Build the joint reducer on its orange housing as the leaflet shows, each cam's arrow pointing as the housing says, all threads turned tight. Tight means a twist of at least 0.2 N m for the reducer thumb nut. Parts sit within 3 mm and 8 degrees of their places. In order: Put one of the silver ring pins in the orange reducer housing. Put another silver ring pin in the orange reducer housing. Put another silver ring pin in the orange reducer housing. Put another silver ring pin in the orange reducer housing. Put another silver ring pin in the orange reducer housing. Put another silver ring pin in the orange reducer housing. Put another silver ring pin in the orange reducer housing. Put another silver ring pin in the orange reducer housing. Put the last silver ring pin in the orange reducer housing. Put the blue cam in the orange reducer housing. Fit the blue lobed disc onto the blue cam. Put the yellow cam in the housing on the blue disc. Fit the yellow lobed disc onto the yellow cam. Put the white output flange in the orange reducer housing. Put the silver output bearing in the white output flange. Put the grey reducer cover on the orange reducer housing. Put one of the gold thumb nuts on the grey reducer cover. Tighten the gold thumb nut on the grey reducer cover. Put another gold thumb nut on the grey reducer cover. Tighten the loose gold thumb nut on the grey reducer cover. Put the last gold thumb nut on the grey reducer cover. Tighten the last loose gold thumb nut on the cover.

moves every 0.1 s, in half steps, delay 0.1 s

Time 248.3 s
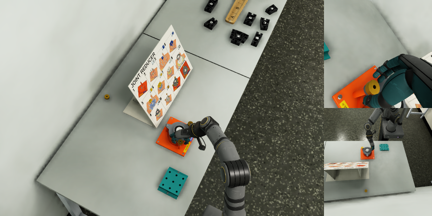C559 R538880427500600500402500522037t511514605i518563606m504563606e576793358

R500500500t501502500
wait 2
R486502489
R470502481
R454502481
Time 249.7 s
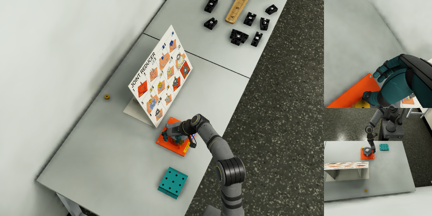C559 R529880430500600500402500522031t515519604i518563606m504563606e572796361

R547500496t497495501
R541500475t499493501
R526500462t501494501
R504500455t502496500
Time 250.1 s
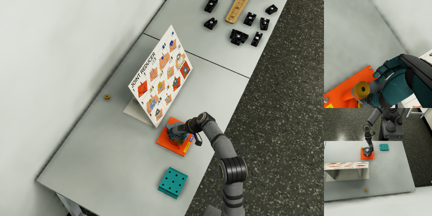C559 R536880431500600500402500522033t509517604i518563606m504563606e575795361

R486500458t503498500
R467500470t502501500
R457500486t502503500
R456500506
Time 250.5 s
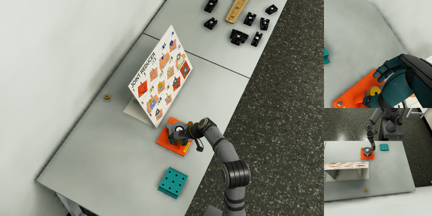C559 R535880425500600500402500522038t512513604i518563606m504563606e575792357

R461500524t501504500
R477500539t500503500
R494498546t498504500
R515500544t497502500
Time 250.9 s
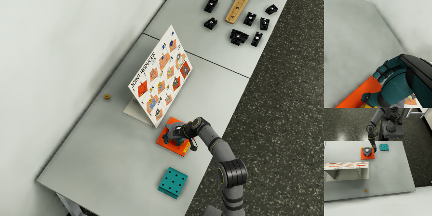C559 R529880426500600500402500522034t516516605i518563606m504563606e573794359

R532500533t496500500
R543500514t496497500
R545500495t497495500
R539500476t498493500
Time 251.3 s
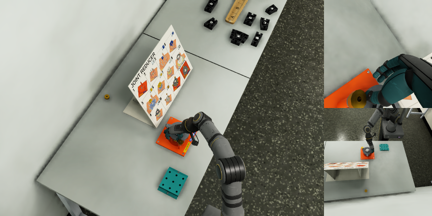C559 R532880432500600500402500522028t512522604i518563606m504563606e573796362

R528500463t500493501
R521500467t503492501
R517498476t505495501
Rt504499500
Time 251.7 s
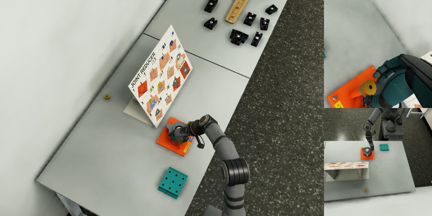C559 R537880428500600500402500522036t509514605i518563606m504563606e576794359

Rt502502500
R502498499t500503500
hold
hold
hold
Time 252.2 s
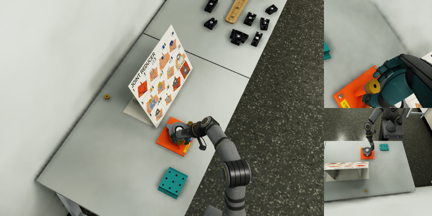C559 R539880427500600500402500522035t513516605i518563606m504563606e576793358

R484500490
R470502481
R456502480
R451502487
R454500506
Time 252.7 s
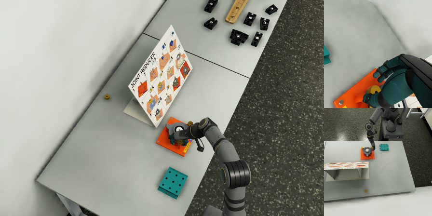C559 R535880425500600500402500522035t513516605i518563606m504563606e575792357

R459500525
R477500539
R494500546t498502499
R515500544
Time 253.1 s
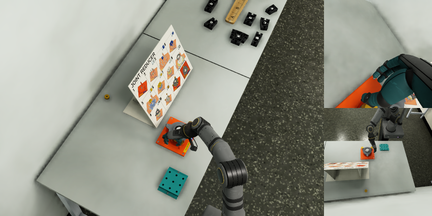C559 R529880426500600500402500522034t515516605i518563606m504563606e573794359

R533502535t495499500
R544500516t496497500
R547502496t496494501
R539500476t498493501
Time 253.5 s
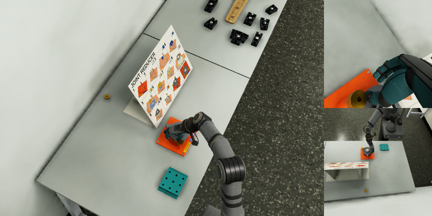C559 R532880432500600500402500522029t512521604i518563606m504563606e573796362

R526500462t500494501
R504500455t503495501
R486500458
R467498470t503500500
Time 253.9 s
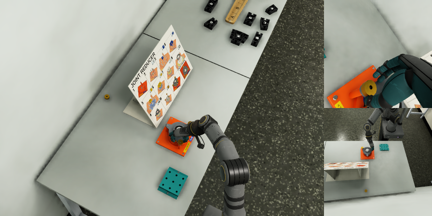C559 R537880429500600500402500522036t509514605i518563606m504563606e576794359

R457498486t502502500
R456500506t502503500
R463500523t501504499
R477500539
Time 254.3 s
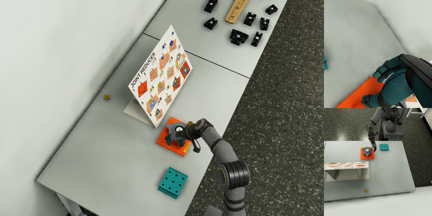C559 R531880424500600500402500522037t513513605i518563606m504563606e574793357

R494500546t498503499
R514500542
R533502535t495499500
R543500514
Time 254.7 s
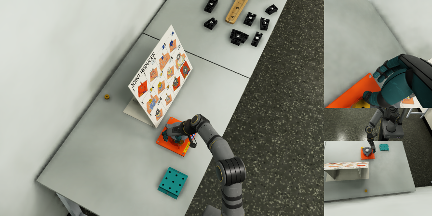C559 R529880430500600500402500522031t515519604i518563606m504563606e573796361

R548502498t496494501
R539500476t498493501
R527500464t500493501
R519498466t502494501
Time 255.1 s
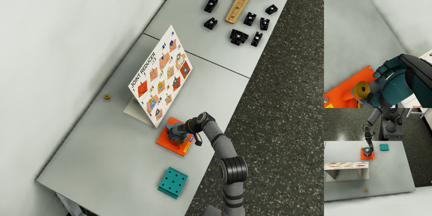C559 R536880431500600500402500522032t509518604i518563606m504563606e575795361

R515498477t503497501
Rt503500500
R507498496t502503500
R502498499
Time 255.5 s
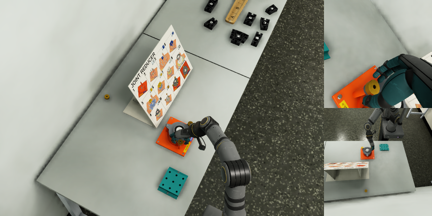C559 R538880427500600500402500522037t512513605i518563606m504563606e576793358

hold
hold
R484500490
R468502480
R454502481
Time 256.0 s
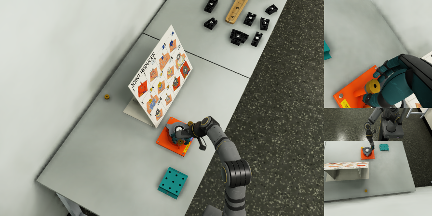C559 R539880426500600500402500522035t513516605i518563606m504563606e576793358

R452502489
R454500507
R461500524
R476500537
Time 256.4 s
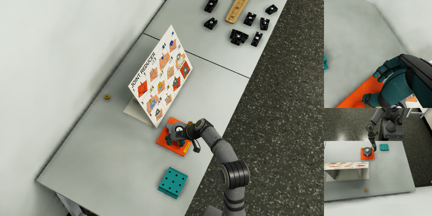C559 R532880424500600500402500522035t513515605i518563606m504563606e574793357

R494500546t498502500
R517500543t497501500
R533500535
R544500516t496497500
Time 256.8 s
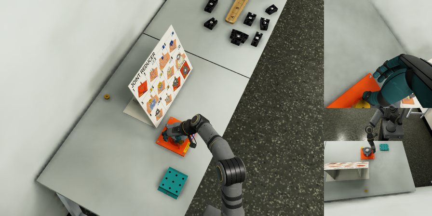C559 R529880430500600500402500522031t515519605i518563606m504563606e573796361

R547502496t496494500
R539502476t498493500
R525500461t500494500
R504500455t502495500
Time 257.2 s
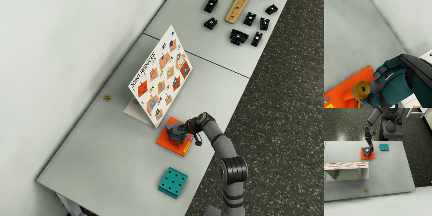C559 R536880431500600500402500522032t509518604i518563606m504563606e575795361

R486498458t503497500
R468498472t503500500
R457498486t503501500
R456500506t502503500
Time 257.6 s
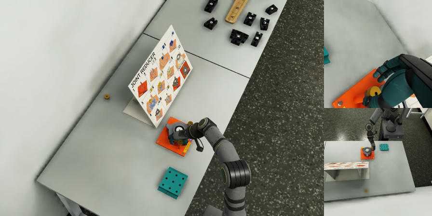C559 R536880425500600500402500522038t511512604i518563606m504563606e576792357

R461500524t501504500
R476500537t500504500
R494500546t498504500
R517500543
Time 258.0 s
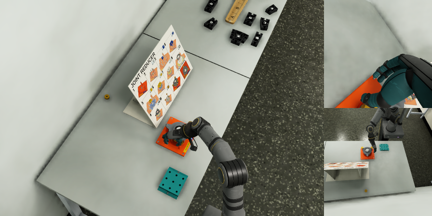C559 R529880426500600500402500522035t516515604i518563606m504563606e573794359

R533502535t495500500
R544500516
R548502498t496494501
R539500476t498493501
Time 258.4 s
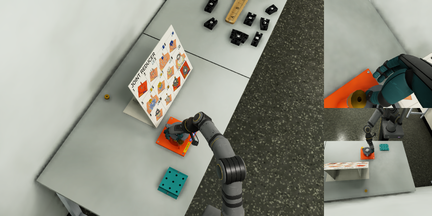C559 R532880432500600500402500522028t512522604i518563606m504563606e574796362

R528500463t500493501
R519498466t502495501
R515498477t503497500
Rt503500500
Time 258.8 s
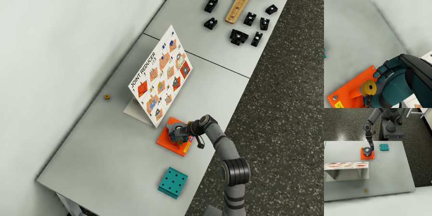C559 R537880429500600500402500522035t509515605i518563606m504563606e576794359

Rt502502500
R502498499
hold
hold
hold
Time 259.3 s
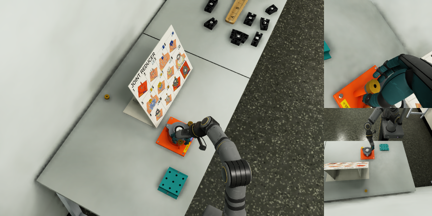C559 R539880427500600500402500522035t513515605i518563606m504563606e577793358

Rt500506500i500494500m500494500
Rt500511500m500489500
Rt500506500i500494500m500494500
Rt500506499i500493499m500494499
Rt501508497i500494498
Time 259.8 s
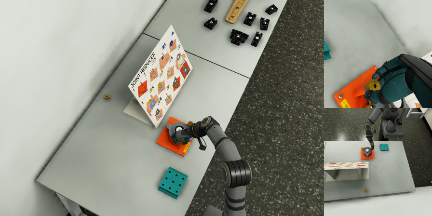C559 R539880427500600500402500522022t513522605i518557606m504556606e577793358

Rt502523492i499486495m500491496
Rt503527489i499483494m500490496
Rt503527489i499483494
R498498501500508500500t503528489i499482494m501490496
R499498503500524500500t504528488i499482493
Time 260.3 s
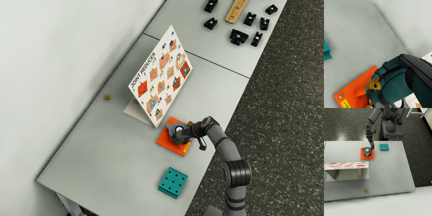C559 R539880426500600500402500522017t512524604i518554605m503554605e577793358

R499498503500538500500t504530486i498482492m501489495
R499500503500548500500t503524491i498486495m500491497
R499498503500550500500
R500500504500552500500t504526490i499485494m501491496
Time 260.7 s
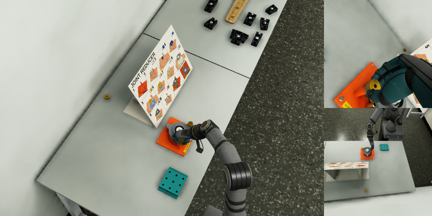C559 R539880427500600500408500540017t511524604i518554605m503554605e576791355

R499500503500552500500t505523492i499486495m501492497
R501500502502552499500t506521493i499488496m501493497
R501498502502552499500t506520493
R502500504500552500500i498489496m500494497
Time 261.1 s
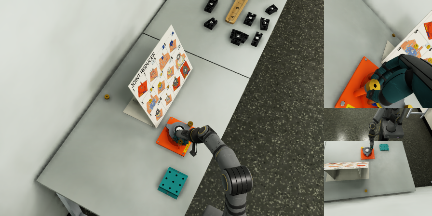C559 R539880427500600500421500561017t510524604i519553605m504554605e575789350

R502500504499552498500t506519493
R502500504499552498500t507521493i498488496m500493497
R501500502499552498500t507523492i498486495m500492497
R503500501500552500500t508526490i498484494m500491497
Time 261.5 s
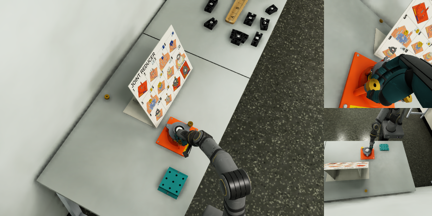C559 R539880427500600500440500580017t510524604i518554605m504554605e573788346

R501498502503544501500
Rt509526490
hold
R503500501500506500500t511525490
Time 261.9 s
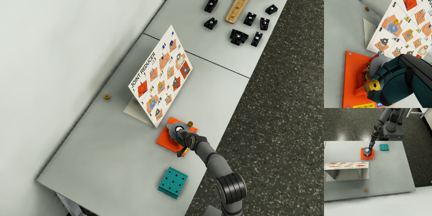C559 R539880427500600500461500592017t509524604i517554605m504554605e569787343

Rt511524491i500485495m500492497
hold
Rt511523492i499486495
Rt511522492
Rt511521492i498487495m500493497
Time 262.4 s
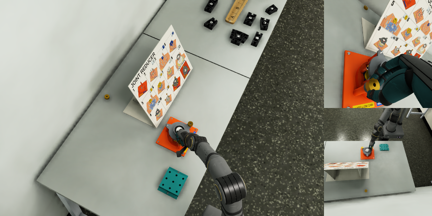C559 R539880427500600500463500593017t510524604i519554605m503554605e569787343

R501500502
Rt511520493
Rt510521492
Rt510522491i498486495
R504500503t504522492i498485495m501492497
Rt501524490i498483494m501491496
Rt501525489i498482493m501490496
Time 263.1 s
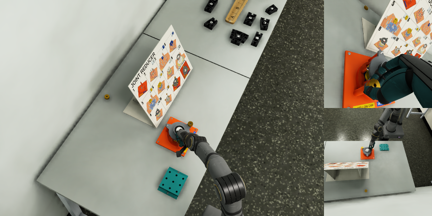C559 R539880427500600500463500593015t518526604i518554605m503554605e569787343

R505500502500504500500t500524490i499483493
R505500502500518500500m501491496
R505502502499536498500t500523491i499484494
R504502500499550498500
R504500500499554498500t499522491i498485494
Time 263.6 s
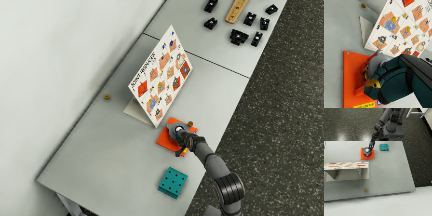C559 R539880427500600500469500595015t517526604i519553605m504554605e566787342

R507500501500542500500
hold
R510500502t504524490m500488495
R510500502
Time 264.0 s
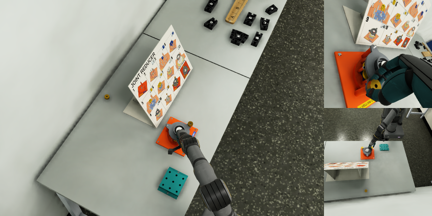C559 R538880427500600500490500600016t512525604i518553605m504556605e557789337

Rt506526489i498485494m500487495
hold
Rt503514496i499492498m500493498
Rt499500500i501500500m501500500
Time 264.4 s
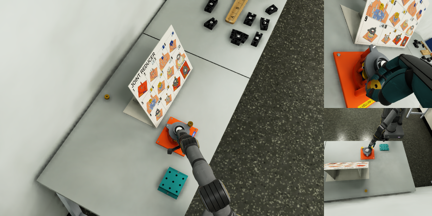C559 R538880427500600500493500600016t512525604i518553605m503556605e556789337

Rt500499500i501501500m500501500
Rt500499500i500501500m500502500
Rt500499500i499501500m500502500
Rt499498500i499501500m500503500
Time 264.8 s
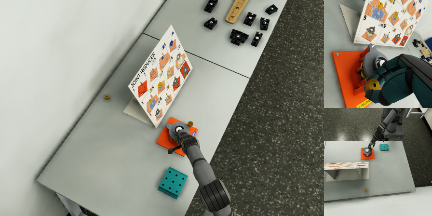C559 R539880427500600500493500600021t513523604i519556605m503557606e556789337

Rt500493500i499505500m500505500
Ri499506500m500504500
Rt500496500m500502500
Rt500499500i500502500
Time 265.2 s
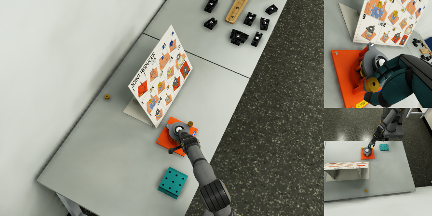C559 R539880427500600500494500600031t512518604i518561605m503562606e556789337

R498494501
R500484500i500499500
R500474500
R500470500
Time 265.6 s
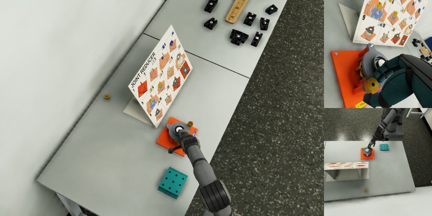C559 R539879427500600500494500600033t512516604i518562605m503562606e556789337

R501474502
hold
hold
R498498501
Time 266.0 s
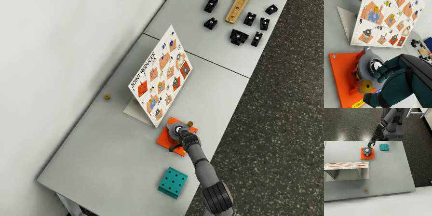C559 R539875427500600500494500600033t512516604i518562605m503562606e557788335

hold
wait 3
R500494500e492496497
R500482500e492484497
R500462500e494466496
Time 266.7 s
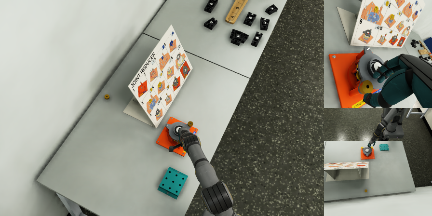C559 R539875427500600500494500600033t512516604i518562605m503562606e557788335

R501446502e498452496
R498436501e503444496
R498440501e502442499
R500452500e497446504
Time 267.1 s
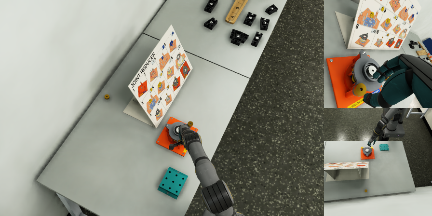C559 R539869427500600500494500600033t512516604i518562605m503562606e557782334

Re497464504
R501488502
hold
hold
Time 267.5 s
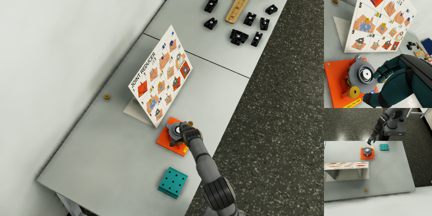C559 R539862427500600500494500600033t512516604i518562605m503562606e556775335

hold
R486500489502492499500t500498500i500503500m500502500
R469502475502482499500
R444506456500468500500t500498500
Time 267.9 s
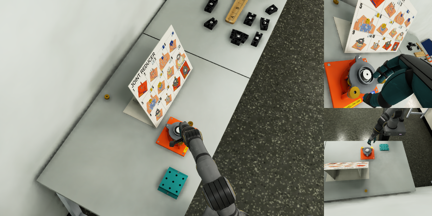C559 R539862426500600500492500600035t512516604i518563606m503563606e557775334

R425510439500456500500
R405514423500444500500
R392516411500434500500
R384516404500430500500
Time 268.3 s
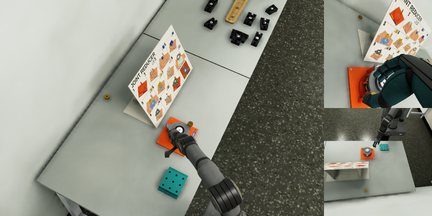C559 R527864417500600501469500595037t512515604i518565605m503564606e561773332

R382514403498428501500
R381514401498428501500
R383514402498428501500
R391512409499432503500
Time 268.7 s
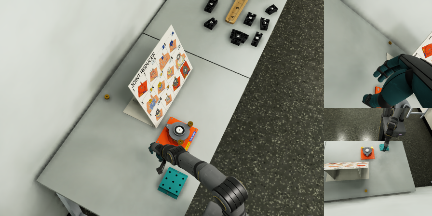C559 R508867402501600500435500576037t512514604i518565605m503564606e564772333

R401512420499440503500
R421508437499452503500
R441506454498466501500
R466502472498480501500
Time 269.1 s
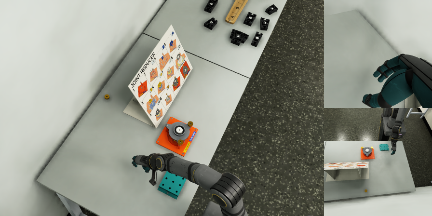C559 R494869390500600501415500552037t512514604i518565605m503564606e563773336

hold
hold
hold
R498500501
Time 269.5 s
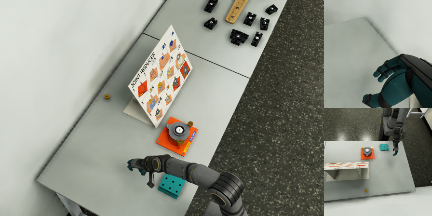C559 R490869387500600500412500547037t512514604i518565605m503564606e562774338

hold
B500497500
B500487500
B500473500
B500458500
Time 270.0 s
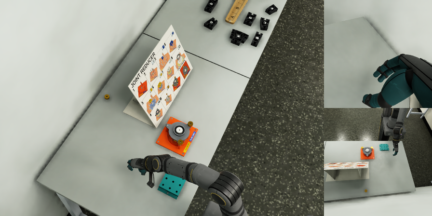C559 R491869388500600500412500547037t512514604i518565605m503564606e563774339

B500447499
B500439499
B499436499
B499436500
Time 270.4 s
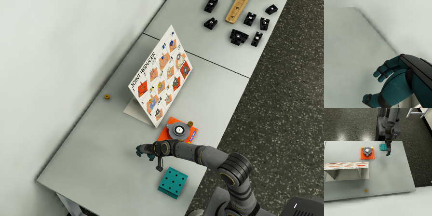C559 R499869403500600500412500547037t512514604i518565605m503564606e572774357

B500440500
B500448500
B500459499
B500473499
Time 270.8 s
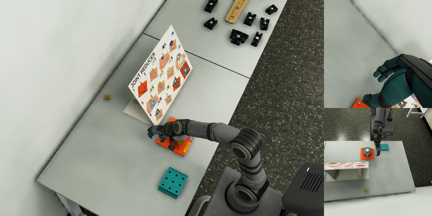C559 R512869428500600500412500547037t512514604i518565605m503564606e584774378

B500488500
hold
hold
hold
